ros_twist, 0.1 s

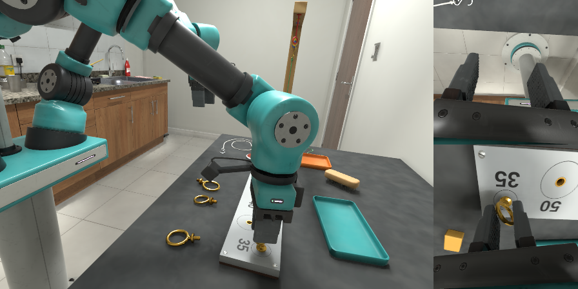R 771 -137 63, -1 1 -100, -24 97 1, 20. L 520 261 200, 7 -1 -100, -13 -99 0, 65. Camera 773 -498 331, -24 91 -33, 96 28 6

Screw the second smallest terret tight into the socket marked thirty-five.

right_twist: {linear: {x: 0.000, y: 0.000, z: 0.000}, angular: {x: 0.00, y: 0.00, z: 0.00}}
right_gripper: {position: 0.000}
left_twist: {linear: {x: 0.000, y: 0.000, z: 0.000}, angular: {x: 0.00, y: 0.00, z: 0.00}}
left_gripper: {position: 0.065}
